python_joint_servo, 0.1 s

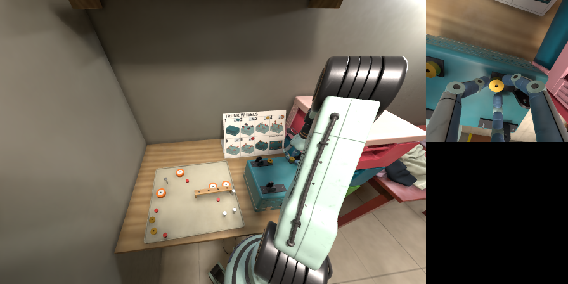R joints 69 28 103 9 47 61, 167 -459 187, -1 1 -100, -71 -70 0, 30, tips 0 -23 147, 21 7 146, -20 14 147. Torso joints 282. Base. Camera 38 160 757, 58 -44 -69, -60 -80 0
arm.servo_j([1.200, 0.486, 1.800, 0.164, 0.823, 1.057])
arm.gripper.move(0.030)
arm.move_thumb(0.000, -0.023, 0.147)
arm.move_index(0.021, 0.007, 0.146)
arm.move_middle(-0.020, 0.014, 0.147)
torso.move(0.282)
base.move(0.000, 0.000, 0.000)

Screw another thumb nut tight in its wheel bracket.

arm.servo_j([1.203, 0.474, 1.804, 0.167, 0.825, 0.695])
arm.gripper.move(0.035)
arm.move_thumb(0.000, -0.026, 0.146)
arm.move_index(0.022, 0.012, 0.146)
arm.move_middle(-0.022, 0.013, 0.147)
